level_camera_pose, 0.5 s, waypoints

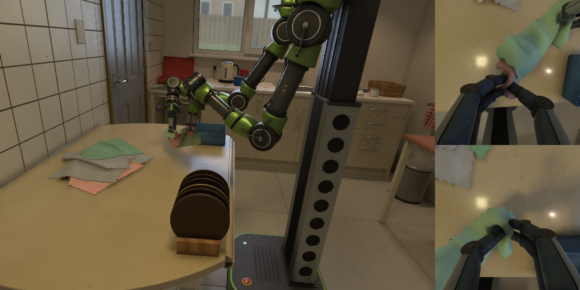R -209 454 1322, 1 100 0, -3 0 100, 0, tips 0 -7 146, 12 10 147, -12 9 147. L -91 382 1163, -10 99 9, 17 -8 98, 0, tips 0 5 145, 12 -8 146, -12 -8 146. Base. Camera 1342, 2 36 93, 100 -6 0
R448614581501600500497500600000t500500500i500500500m500500500 L477595541490599509517492598000t500500500i500500500m500500500 B500500500

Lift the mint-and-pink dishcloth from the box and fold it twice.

R448617581500600500497500600000t500525486i500482492m500479490 L477609536495600505529497596000t500477486i500518491m500519491 B501500500
